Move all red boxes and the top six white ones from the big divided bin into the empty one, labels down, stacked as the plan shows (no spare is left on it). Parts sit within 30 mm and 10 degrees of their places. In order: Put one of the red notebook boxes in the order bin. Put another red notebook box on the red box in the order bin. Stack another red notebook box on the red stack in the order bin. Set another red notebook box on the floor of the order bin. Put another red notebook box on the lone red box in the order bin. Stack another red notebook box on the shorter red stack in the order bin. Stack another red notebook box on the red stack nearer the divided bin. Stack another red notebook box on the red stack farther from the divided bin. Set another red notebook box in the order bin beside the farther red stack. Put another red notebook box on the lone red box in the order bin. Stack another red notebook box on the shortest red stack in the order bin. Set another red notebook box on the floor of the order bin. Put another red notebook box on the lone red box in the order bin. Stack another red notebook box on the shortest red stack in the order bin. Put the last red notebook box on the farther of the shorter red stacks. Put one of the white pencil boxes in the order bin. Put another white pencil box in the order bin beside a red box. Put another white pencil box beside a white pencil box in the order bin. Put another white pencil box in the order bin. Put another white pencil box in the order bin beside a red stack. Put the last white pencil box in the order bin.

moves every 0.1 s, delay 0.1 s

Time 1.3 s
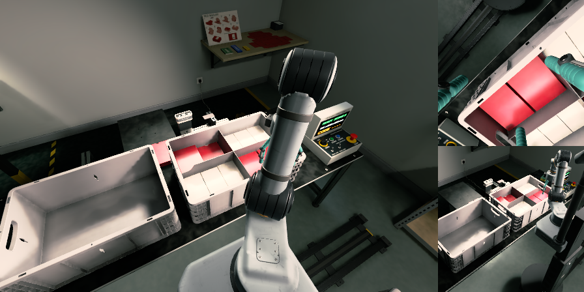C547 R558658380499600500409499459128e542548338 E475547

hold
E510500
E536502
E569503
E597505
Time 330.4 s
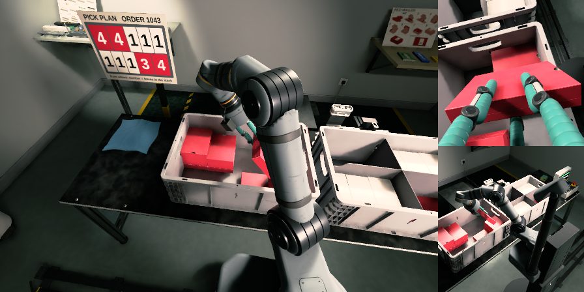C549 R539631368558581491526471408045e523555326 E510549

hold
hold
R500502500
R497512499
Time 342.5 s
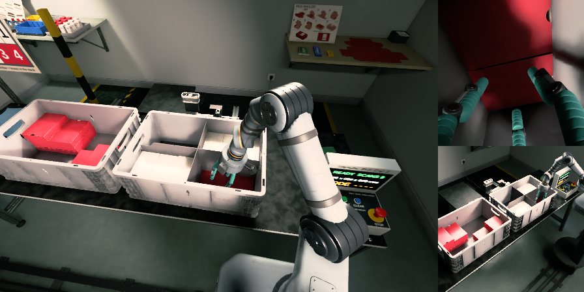C549 R503691365474597504531513406073e537570336 E510549

R498521500501500505500
R498519500
R499511501
hold
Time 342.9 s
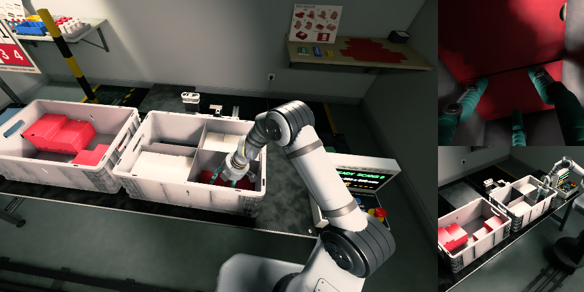C549 R502701366467594506530516406073e541581336 E510549

hold
hold
R499501500
R496504500
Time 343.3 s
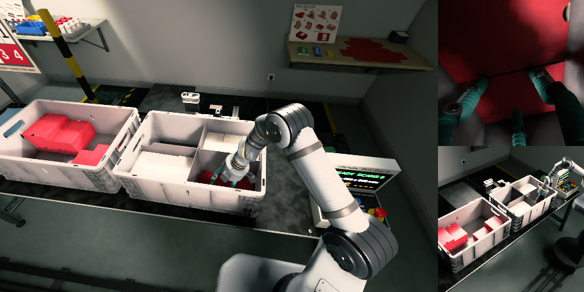C549 R502702366467594506530516406073e541582336 E510549

R494507501
R495506501
R496504501
R496502501
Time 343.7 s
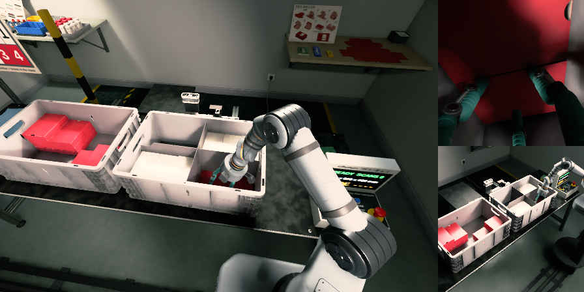C549 R500703366467594506530516406074e539583337 E510549

R494501501
R494501501
R495501501
R499500500
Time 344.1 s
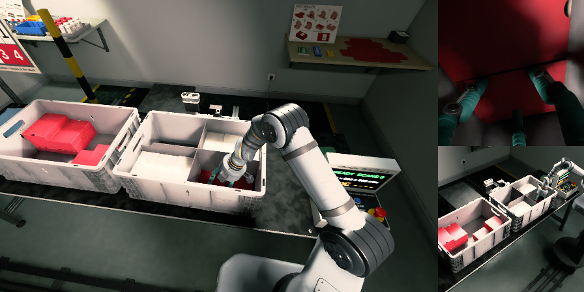C549 R499703366467594506530516406074e539583337 E510549

R502501500
R504501500
R505502499
R505502499
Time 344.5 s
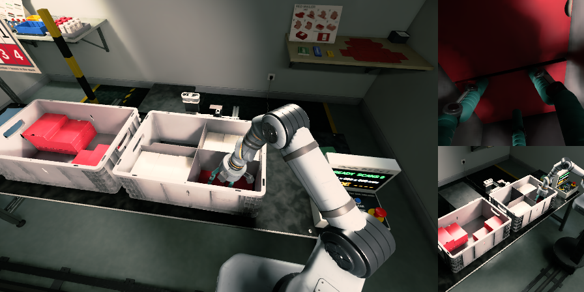C549 R500703366467594506530516406073e539583337 E510549

R505502499
R505502499
R505502499
R505502499
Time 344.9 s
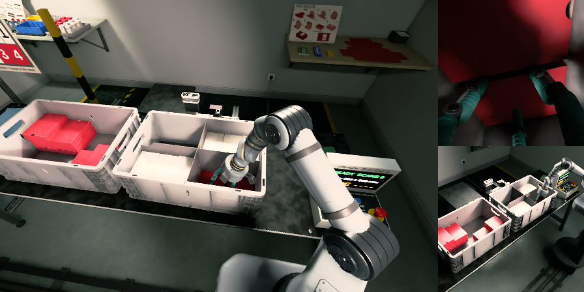C549 R502704366467594506530517406073e541583336 E510549

R504502499
R505502499
R505502499500500500500
R504503499
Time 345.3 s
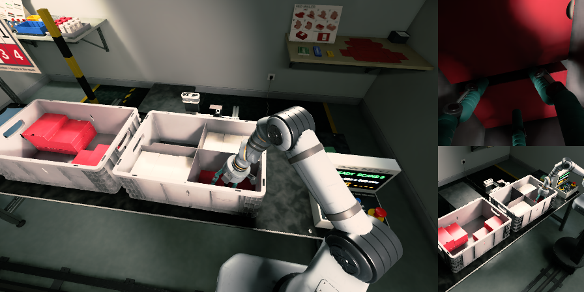C549 R503704365466594506530517406073e543584336 E510549

hold
R502503500
hold
hold
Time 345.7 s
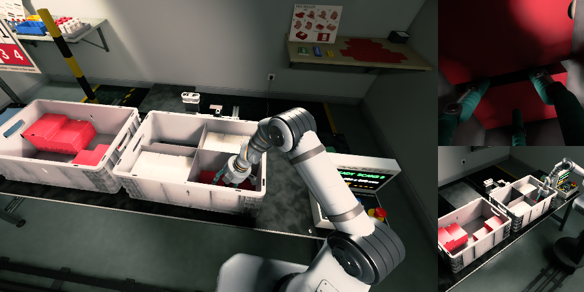C549 R504704365466594506530517406073e543584336 E510549

hold
R501504500499500496500
R499507501498500492500
R497509501498500490500
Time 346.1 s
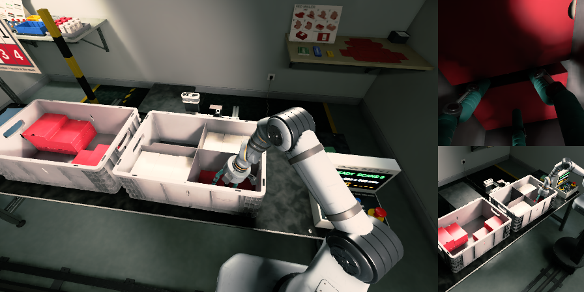C549 R503705366468594506531516406073e541584337 E510549

R497508501499499491500
R504504499500499494500
R510501498
R511502498
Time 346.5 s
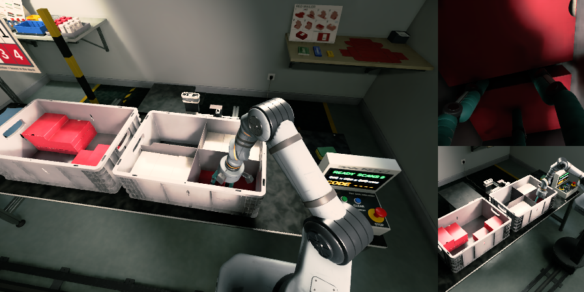C549 R503707366479598503533510406073e532582342 E510549

R510502498
hold
hold
R509500499499501496500
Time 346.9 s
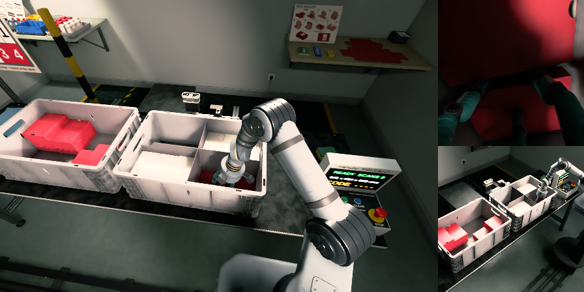C549 R504707365479598504533511406073e533582341 E510549

R508497499498501493500
R507496499498501491500
R506496498499500492500
R505496498499500493500
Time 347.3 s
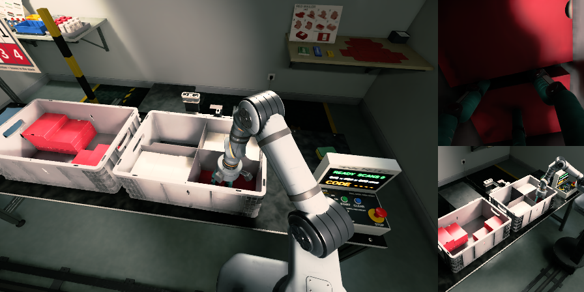C549 R504706366487599502533506406072e526578344 E510549

R504495498499500494500
R504496498499500494500
R504496497499501495500
R504496497499501495500
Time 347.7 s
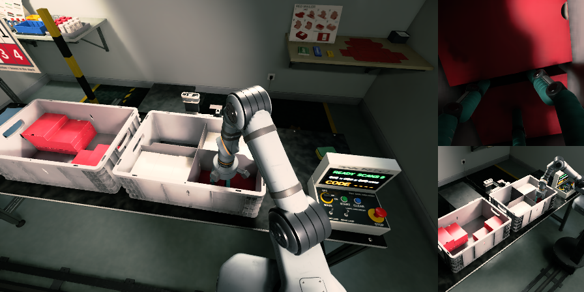C549 R504704366495600501534502406072e518576346 E510549

R504495497499501494500
R504494497498501492500
R505493498498501491500
R506492498498501490500
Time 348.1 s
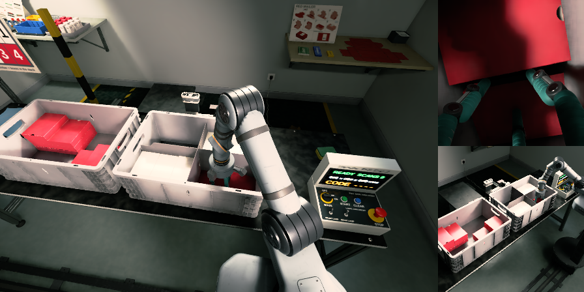C549 R504701365504600499534497406072e513575344 E510549

R507492498499501489500
R508492498499501489500
R509492498498501489500
R512489497497501486500
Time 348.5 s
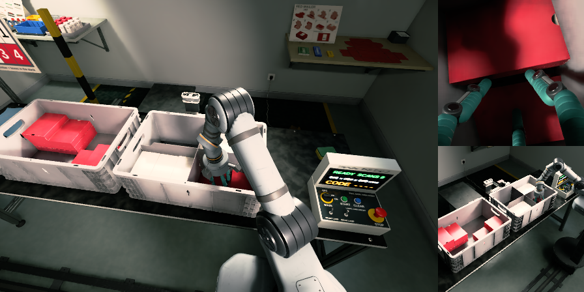C549 R506698365519598497533490406072e507575342 E510549

R515487497497501482500
R519487496497501480500
R521488496497500480500
R524490496497500480500
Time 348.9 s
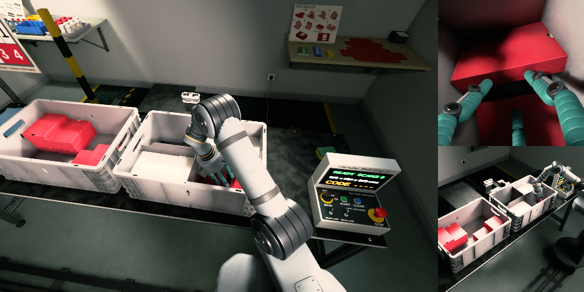C549 R510692364543590492529478407071e500578341 E510549

R526493496497501479500
R527495496497501479500
R527497496497500481500
R517494497497500486500
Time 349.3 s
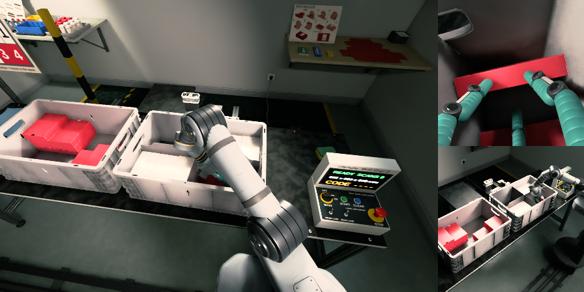C549 R519687363568573488520466408072e492587342 E510549

R507492500498500492500
R500494501
hold
hold
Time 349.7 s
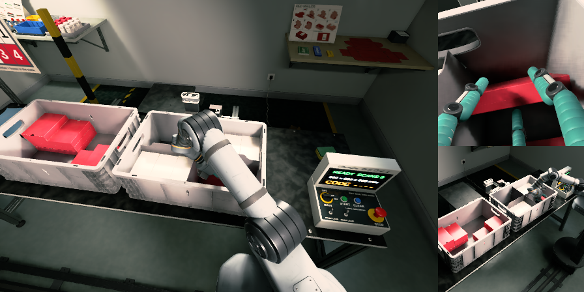C549 R521685362575565486516462409074e489591343 E510549

R500500500500500499500
hold
hold
R505506500501500507500
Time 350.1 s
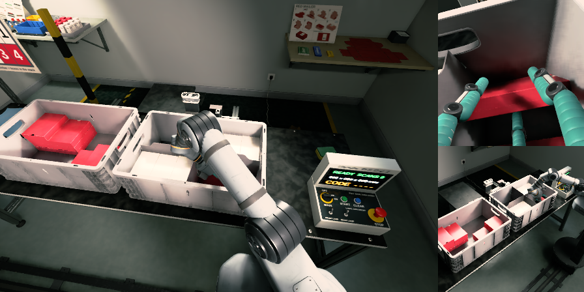C549 R521684362575564486516462409073e489592343 E510549

R509513499502500513500
R510518498503501516500
R506519498503500515500
R502512499501500510500
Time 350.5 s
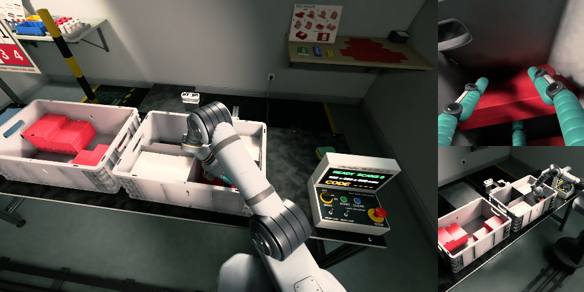C549 R524691362563577489522469408074e495586343 E510549

hold
hold
R500500500
R500500500500500500460
R500500500500500500460
